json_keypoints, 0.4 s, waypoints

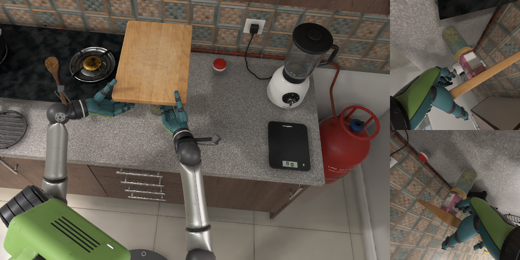R 588 263 307, 47 77 44, 18 40 -90, 93, tips 15 -7 125, 22 101 126, 4 102 125, -12 101 122, -27 98 106. L 490 411 305, 84 -32 44, -39 20 90, 94, tips 15 8 124, 21 -101 126, 4 -101 126, -12 -102 122, -27 -98 106. Camera 155 -176 1232, 37 29 -88, 68 -74 4
{"right": {"points": [531.8, 170.9, 254.1, 577.2, 240.3, 357.7, 598.0, 285.9, 256.1], "thumb": [15.1, -7.0, 124.6], "index": [21.5, 100.9, 125.8], "middle": [4.3, 101.5, 125.3], "ring": [-12.1, 101.1, 121.6], "little": [-26.9, 97.9, 105.6]}, "left": {"points": [389.1, 449.0, 252.1, 467.5, 422.8, 356.0, 512.3, 399.6, 254.2], "thumb": [15.3, 8.0, 124.3], "index": [21.3, -100.8, 125.5], "middle": [4.3, -100.7, 125.6], "ring": [-12.4, -101.5, 122.1], "little": [-27.3, -98.2, 105.5]}}

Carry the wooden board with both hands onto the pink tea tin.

{"right": {"points": [494.0, 107.9, 254.7, 539.4, 177.2, 358.3, 560.3, 222.8, 256.9], "thumb": [15.2, -7.1, 124.8], "index": [21.6, 100.8, 125.8], "middle": [4.4, 101.5, 125.6], "ring": [-12.0, 101.3, 121.6], "little": [-27.5, 100.7, 104.0]}, "left": {"points": [320.6, 476.2, 251.9, 398.9, 450.0, 355.8, 443.8, 427.0, 254.2], "thumb": [15.3, 8.1, 125.0], "index": [21.3, -100.7, 125.6], "middle": [4.3, -100.9, 125.6], "ring": [-12.4, -101.7, 122.1], "little": [-27.8, -100.7, 104.0]}}
